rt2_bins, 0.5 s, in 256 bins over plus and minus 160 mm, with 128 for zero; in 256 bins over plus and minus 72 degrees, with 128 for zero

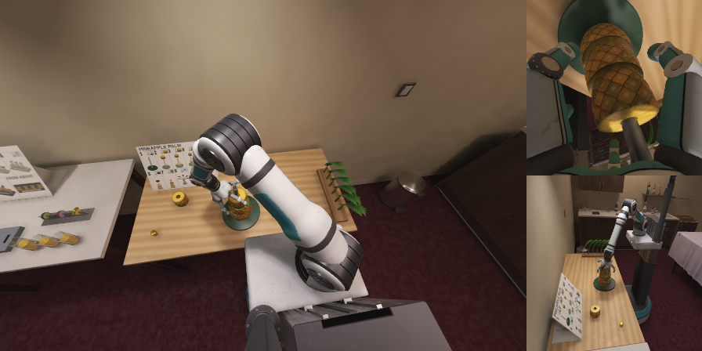R 438 277 960, 0 -39 -92, -2 -92 39, 158, tips 0 -79 147, 74 -24 147, 63 87 135, -62 85 137, -74 -24 147. Base. Camera 13 180 1785, 55 -8 -83, -14 -99 0

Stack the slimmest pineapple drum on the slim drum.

0 128 150 173 128 128 128 0 128 128 128 128 128 128 126 125 130 130 125 131 128 128 128 128 128 128
